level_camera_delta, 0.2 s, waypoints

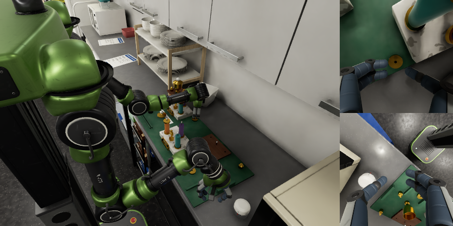R 154 713 398, 0 100 -1, -95 0 30, 40, tips 0 -29 146, 12 28 147, -12 28 147. L 155 807 1001, -7 100 3, 8 -3 100, 32, tips 0 25 130, 12 -24 131, -12 -24 131. Base. Camera 1856, 0 62 78, 100 1 0

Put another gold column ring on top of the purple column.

R500500500500500500501t500499500i500500500m500500500 L501525498500500500501t500500500i500500500m500500500 B500500500
